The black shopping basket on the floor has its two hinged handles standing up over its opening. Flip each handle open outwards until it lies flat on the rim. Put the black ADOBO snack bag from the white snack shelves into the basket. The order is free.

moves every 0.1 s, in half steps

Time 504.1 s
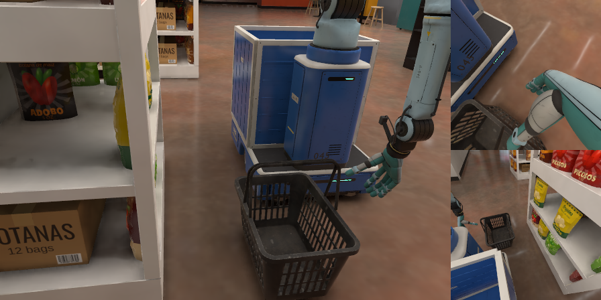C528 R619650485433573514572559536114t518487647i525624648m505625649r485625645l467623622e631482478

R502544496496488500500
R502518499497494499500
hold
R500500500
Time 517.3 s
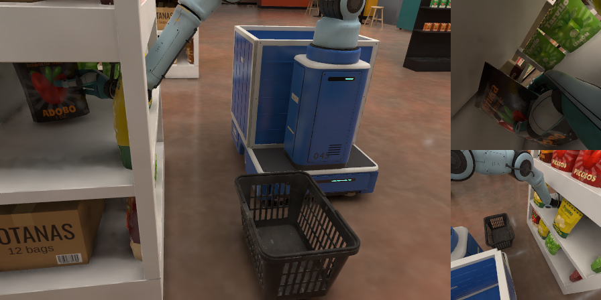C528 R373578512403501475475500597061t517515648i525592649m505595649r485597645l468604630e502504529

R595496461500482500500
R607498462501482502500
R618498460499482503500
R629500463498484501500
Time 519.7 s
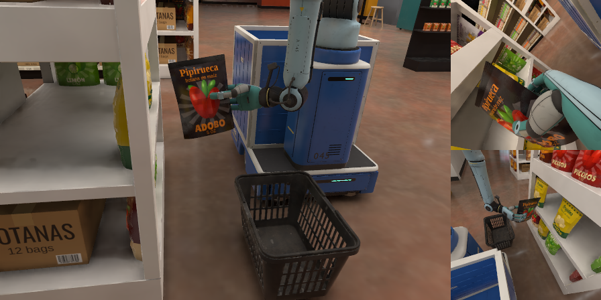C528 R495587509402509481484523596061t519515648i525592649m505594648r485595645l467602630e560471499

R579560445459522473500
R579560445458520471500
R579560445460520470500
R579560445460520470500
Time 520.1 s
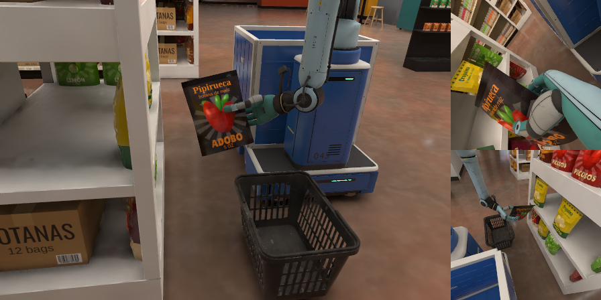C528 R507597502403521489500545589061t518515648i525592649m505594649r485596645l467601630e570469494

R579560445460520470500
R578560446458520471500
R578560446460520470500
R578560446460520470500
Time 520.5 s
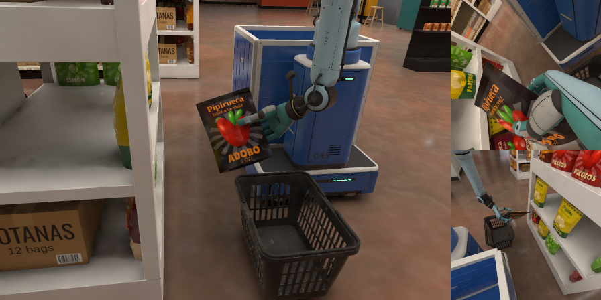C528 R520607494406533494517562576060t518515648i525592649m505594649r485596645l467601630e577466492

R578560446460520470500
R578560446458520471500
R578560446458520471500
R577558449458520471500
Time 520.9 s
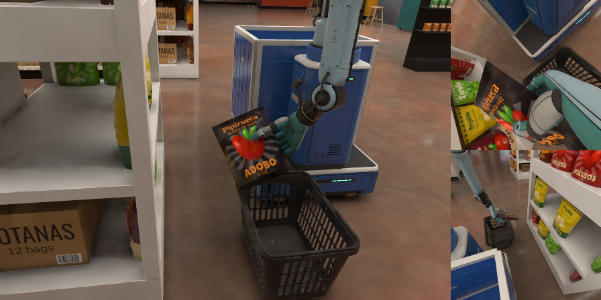C528 R533618486411546495535573558060t518515648i525592649m505594649r485596645l467601630e581465491

R577558449460520470500
R577560449460520470500
R577560449460520470500
R577560449458518471500
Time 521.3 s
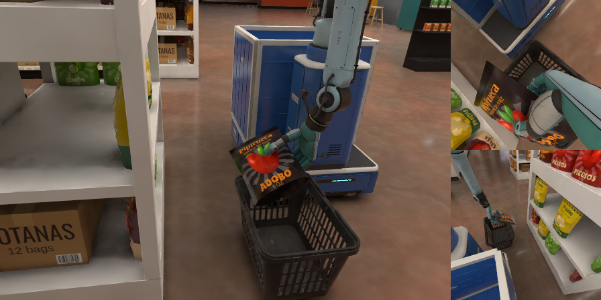C528 R546628478419558494552577537060t518515648i525592649m505594649r485596645l467601630e584466491

R577558449458518471500
R570554453462516474500
R560546461468514477500
R543534471476510482500
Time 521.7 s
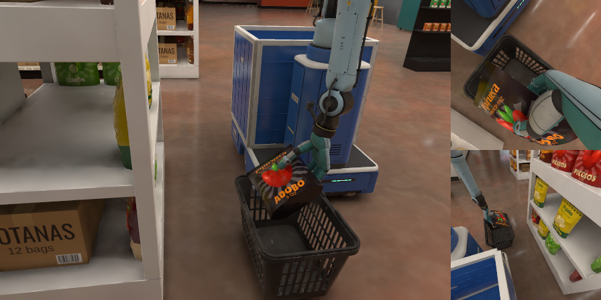C528 R557636471426566489565575516061t518515648i525592649m505595649r485596645l467601630e586470493

R525520483
hold
hold
R501500497
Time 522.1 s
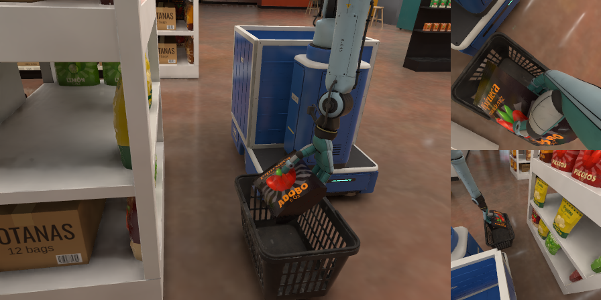C528 R559638470429569487568573512061t518515648i525592649m505595649r485596645l467601630e587471495

hold
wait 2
R500528500
R500558500
R500596500
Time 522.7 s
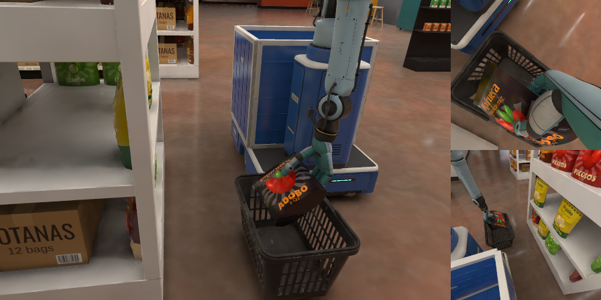C528 R559642470429569487568573512061t518515648i525592649m505595649r485596645l467601630e586475494

R500616500
R500630500
R501636502
R501638502497500499500
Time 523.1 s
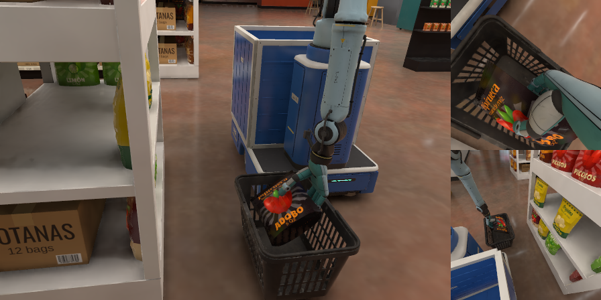C528 R559662469428569488568573512061t518515648i525592649m505595649r485596645l467601630e586494493

R503640501
R502638499
R503636501499500498500
R500624500
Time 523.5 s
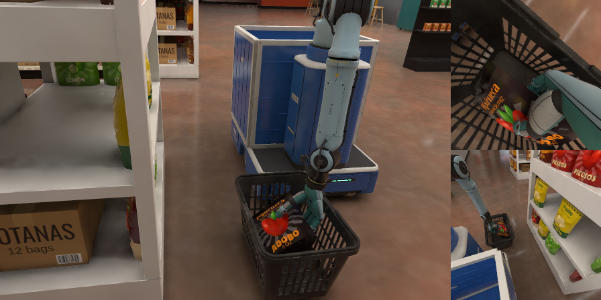C528 R559684470428569488568573511061t518515648i525592649m505595649r485596645l467601630e586517492

R500612500
R500594500
R503576501
R502548499
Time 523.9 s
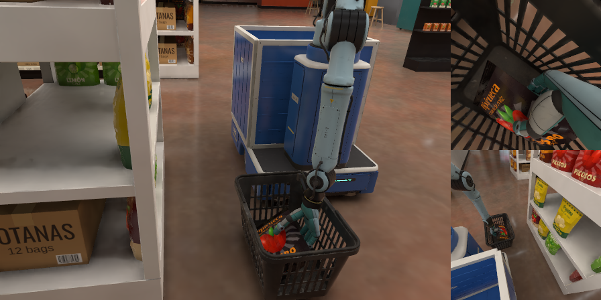C528 R559701470429569488568572511061t518515648i525592649m505595649r485596645l467601630e586533492

hold
hold
hold
R500500500
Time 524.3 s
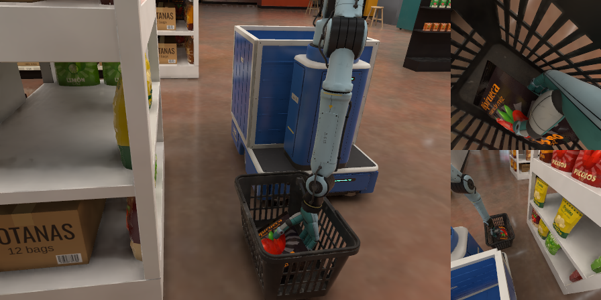C528 R559704470429569487568572511061t518515648i525592649m505595649r485596645l467601630e586536492

hold
Rt500506500i500496500m500498500r500499500
Rt501500500i500499500m500499500r500500501
Rt500499500i500501500m500501500r500501500l500501500
hold
Rt499500500i500501500m500501500r500501499l500502500
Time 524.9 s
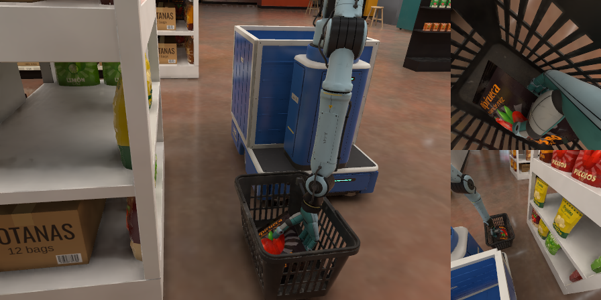C528 R559704469429569487568572511065t518512648i525594649m505596649r485597645l467602630e586536492

Ri500501500m500501500r500502500l500502500
Rt500496500i500505500m500505500r500505500l500503500
Rt500494500i500510500m500508500r500507500l500505499
Rr500505500l500504500
Rt500499500i500504500m500503500l500501500
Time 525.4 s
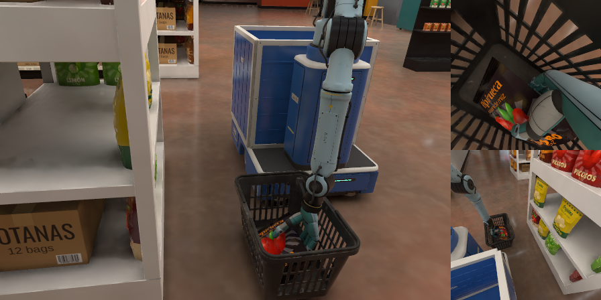C528 R559704469429569487568572511079t518507648i525603649m505604649r485604645l467607629e586536492

R505488501t500499500i500502500m500501500r500502500l501501500
R514466504t500496500i500504500m500504500r500505500l501503499
R524444505t500493500i500508500m500507500r500508500l500506498
R529428506i500506500
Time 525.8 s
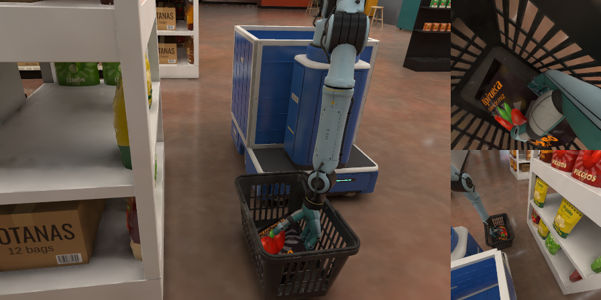C528 R561700470429569487568572511087t518503648i525608649m505608649r485609645l467611628e587532493

R530414504
R525404504m500501500
R518390503
R508376502
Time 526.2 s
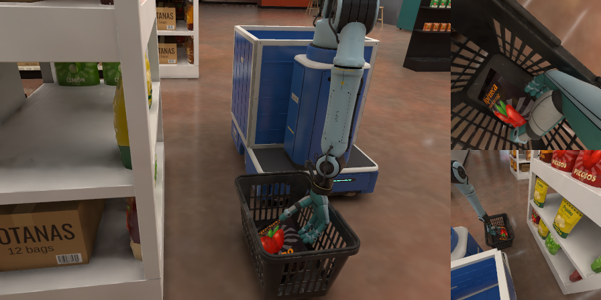C528 R565685471429569487568572511094t518500648i525611649m505612649r485612645l467613627e590517494

R502364499t500496500i500504500m500504500r500503500l500503499
R496358498t500493500i500507500m500507500r500507500l500506497
R495356499t500490500i500508501m500510500r500510500l500508496
R492354498t500491499i500508499m500509500r500510500l500508496
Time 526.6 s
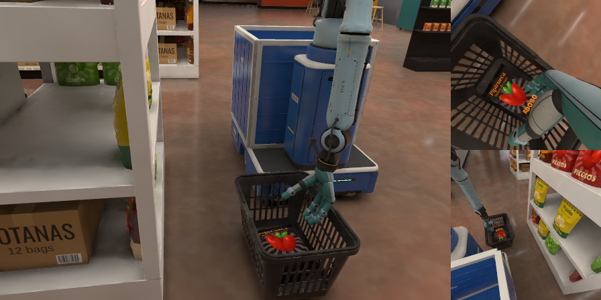C528 R565663470429569486568572511108t518493648i525619649m505618649r485619645l467617626e591495495

R493356500i500506499
R493358500
R495370499
R495388499
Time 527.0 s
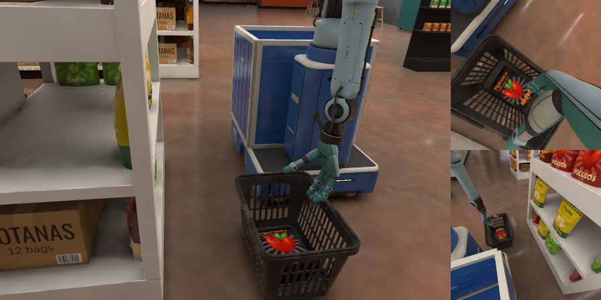C528 R565640470429569486568572511114t518488647i525625648m505624649r485625645l467623623e590473496

R495420499
R496454500
R497480499
hold
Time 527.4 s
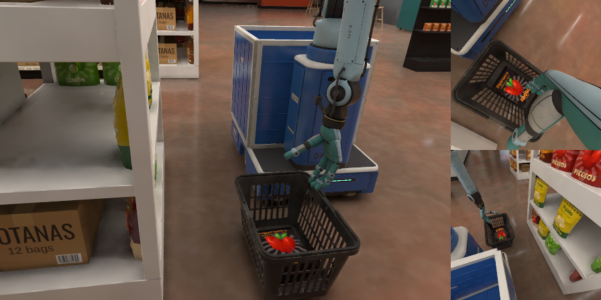C528 R564630470429569487568572511114t518487647i525625648m505624649r485625645l467623623e590463496

hold
hold
hold
hold
